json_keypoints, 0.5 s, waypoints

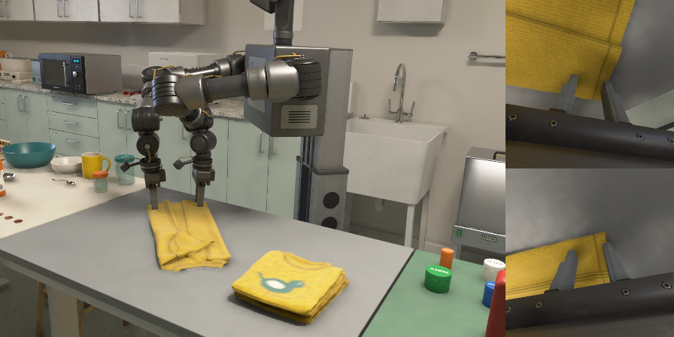R 471 -19 777, -7 0 -100, 0 -100 0, 38. L 319 -19 777, 7 0 -100, 0 -100 0, 36. Base. Camera 542 1487 1318, -25 -93 -27, -97 25 3
{"right": {"points": [479.2, -18.6, 896.9, 470.8, 10.6, 777.2, 470.9, -47.6, 777.1]}, "left": {"points": [311.1, -19.0, 896.9, 319.1, -47.3, 777.2, 319.1, 8.4, 777.0]}, "base": [0.0, 0.0, 0.000]}

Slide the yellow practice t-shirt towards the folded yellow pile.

{"right": {"points": [478.4, -16.2, 894.5, 470.2, 7.8, 774.7, 470.3, -40.4, 774.7]}, "left": {"points": [311.4, -16.3, 894.5, 319.2, -41.3, 774.9, 319.2, 7.7, 774.6]}, "base": [-0.1, 0.0, 0.000]}
